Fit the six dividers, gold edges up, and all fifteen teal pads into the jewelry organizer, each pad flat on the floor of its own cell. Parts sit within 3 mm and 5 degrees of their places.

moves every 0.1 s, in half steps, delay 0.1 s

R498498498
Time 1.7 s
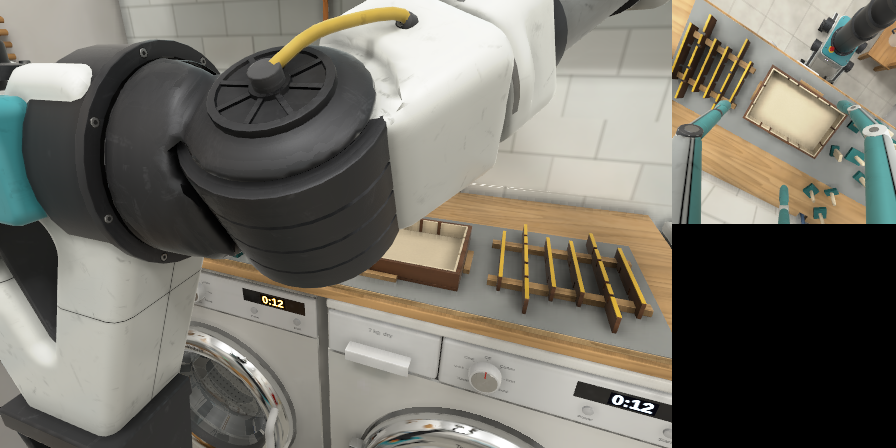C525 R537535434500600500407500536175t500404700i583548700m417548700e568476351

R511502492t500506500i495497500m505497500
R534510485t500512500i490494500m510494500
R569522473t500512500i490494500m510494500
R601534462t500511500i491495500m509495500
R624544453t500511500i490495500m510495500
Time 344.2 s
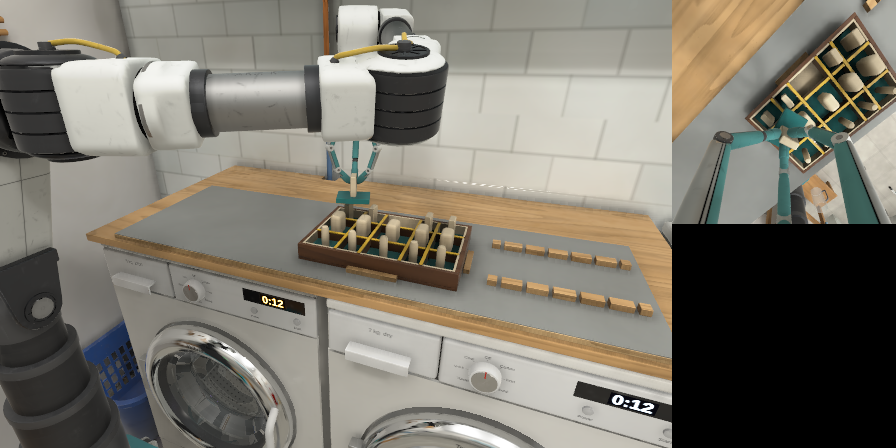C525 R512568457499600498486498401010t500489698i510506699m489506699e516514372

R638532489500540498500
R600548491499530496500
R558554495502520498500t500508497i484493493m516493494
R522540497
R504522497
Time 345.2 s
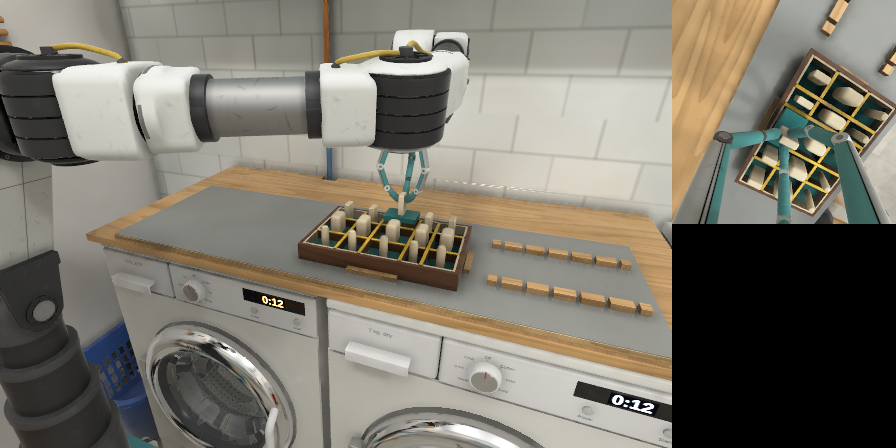C525 R536579455500600498461498408010t500489698i510506699m489506699e516515369

R496500503494498501500
R499504504
R498508502496498501500
R498510500
R498510498
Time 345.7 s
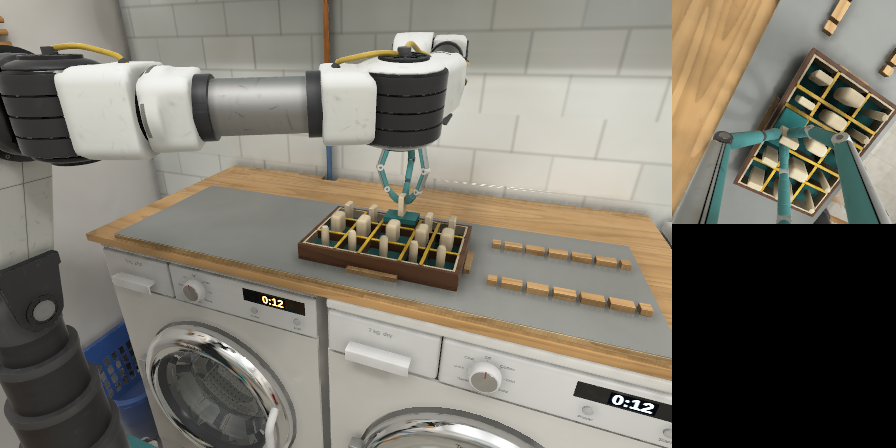C525 R536580455499600495462495408010t500489698i510506699m489506699e516515372

R496512499
R496512499
R496512499
R498510498500500500500
R498510500
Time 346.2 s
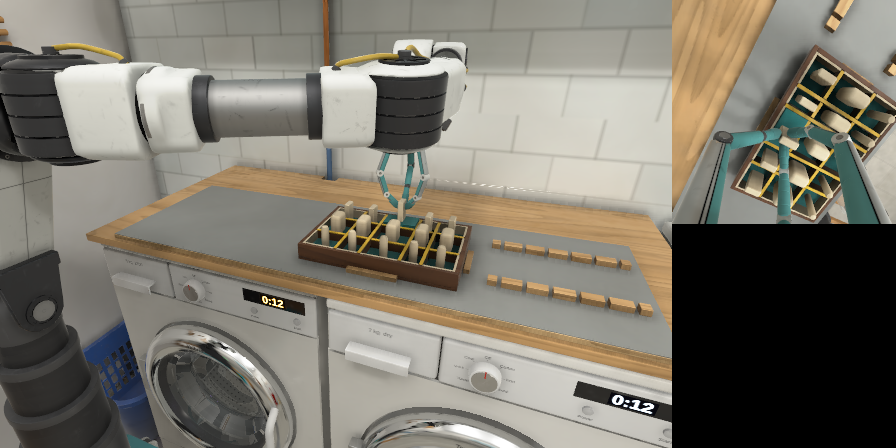C525 R535583455499600495462495408010t500489698i510506699m489506699e516516372

R498512500
R496512499
R496512499
R496512499
R498512498t500508498m517494494
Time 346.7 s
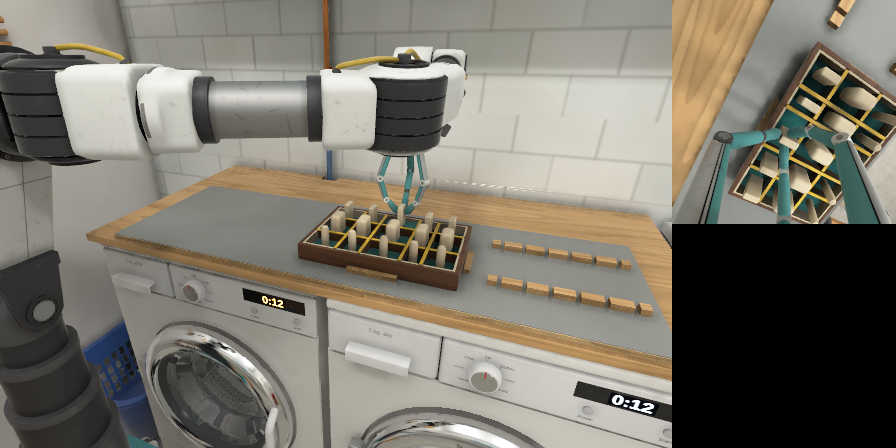C525 R535586455499600495462495408010t500489698i510506699m489506699e516517372

R498512498
R498508498
hold
hold
Rt500507498i484493494m516493494
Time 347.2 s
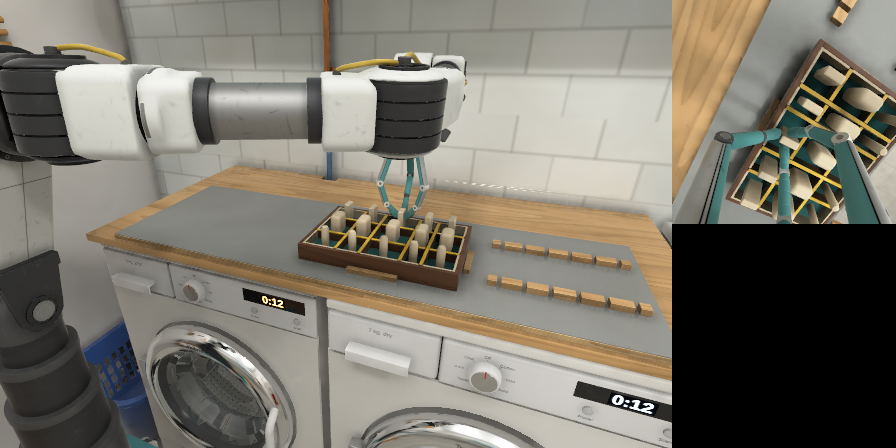C525 R536589455499600495462495408010t500489699i510506699m490507699e516518372

Rt500503499i492497497m508497497
Rt500499500i501500500m500500501
Rm499501500
Rt500498500i501501500m499501500
Rt500498500i501501500m498501499
Rt500497500i502501500m497501500
Rt500494500i504502500m495502500
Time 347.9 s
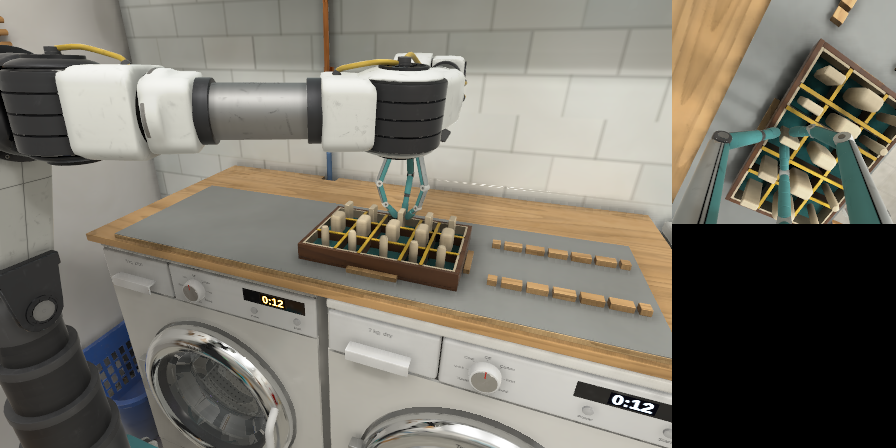C525 R536589455499600495462495408016t500486699i513508699m487508699e516518372

Ri504502500
Rt500496500
Rt500498501
R496484499m500500501
R496466499t500498500i502501500m499501500
R496438499t500493500i507504500m494504500
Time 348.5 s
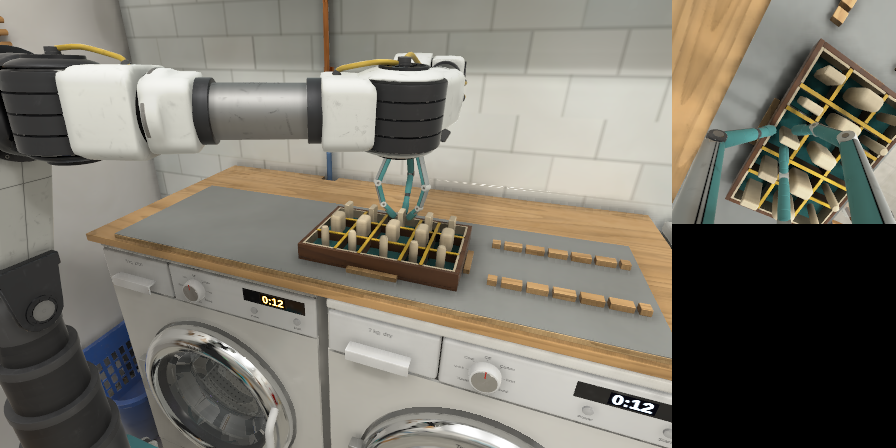C525 R536588455499600495462495408027t500480700i517510699m482510699e516518372

R496412499t500488500i511506500m489506500
R495390497502500500500t500485500i514508500m486508500
R493376493504500499500t500486500i513507500m487507500
R483378478506500499500t500491500
R468390462506500499500
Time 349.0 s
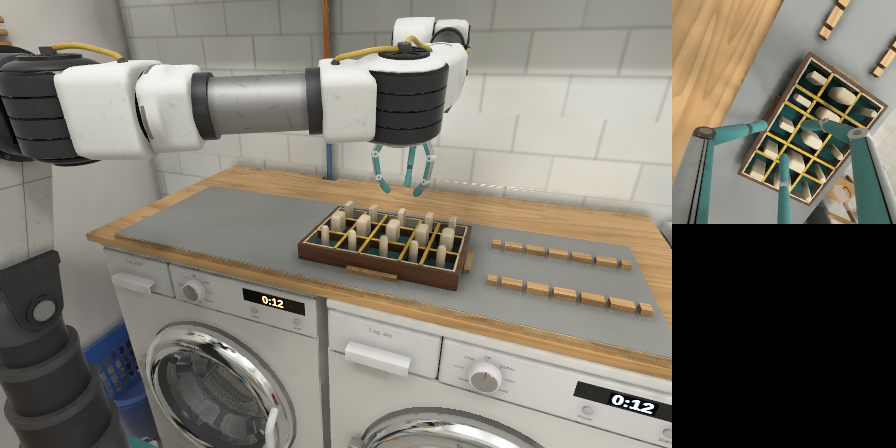C525 R535571455499600496462496407062t500462699i533519699m468519699e516513372

R460420453506500499500
R458454452m499501500
R468480462502500500500
R481494479
hold
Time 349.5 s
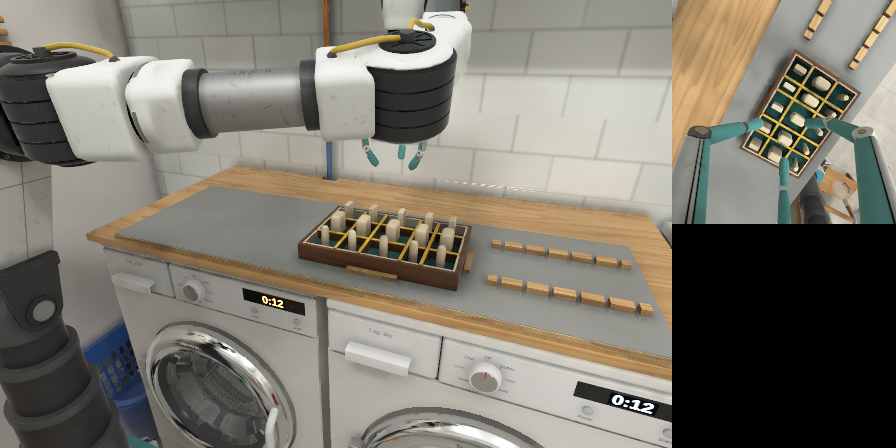C525 R529556447500600500462500407071t500458699i536521699m463521699e516511363

hold
hold
hold
hold
hold
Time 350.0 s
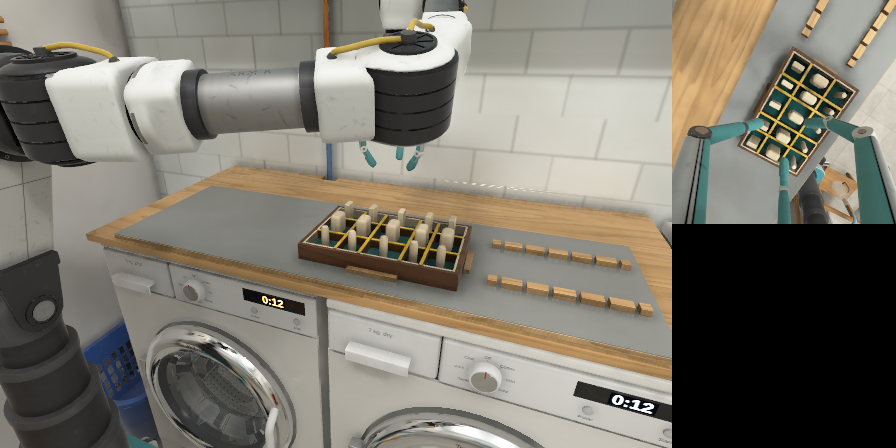C525 R528556446500600500462500407071t500458699i536521699m463521699e516511363

hold
hold
hold
hold
hold
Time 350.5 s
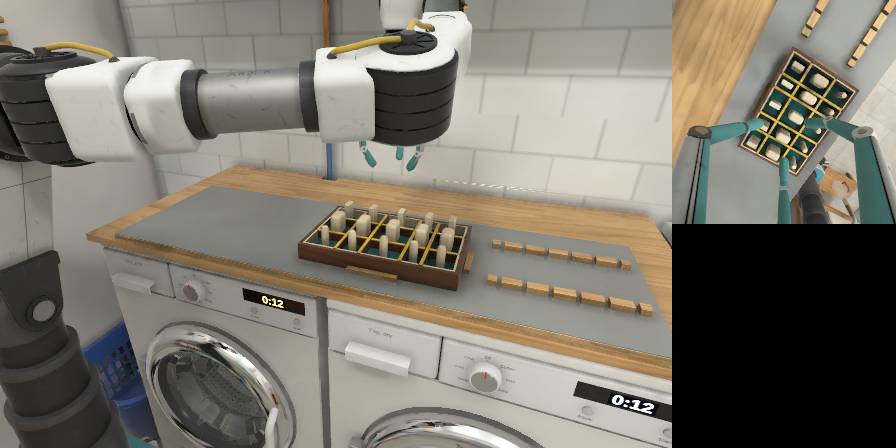C525 R528556446500600500462500407071t500458699i536521699m463521699e516511363

done
